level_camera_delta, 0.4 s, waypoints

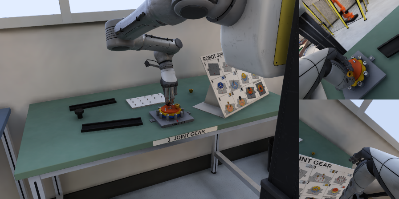R 501 161 1271, 0 100 0, -35 0 94, 104, tips 9 -10 133, 25 112 135, 7 113 135, -11 113 131. L 63 441 1082, 1 100 1, -21 0 98, 15, tips 16 -36 134, 26 -67 135, 6 -68 135, -11 -46 60. Base. Camera 514, -2 37 93, 100 5 0

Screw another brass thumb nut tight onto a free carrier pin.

R500500500t500500500i500500500r500500500 L503499500499552502485t502481493i498510497m500510496r500501501 B500500500
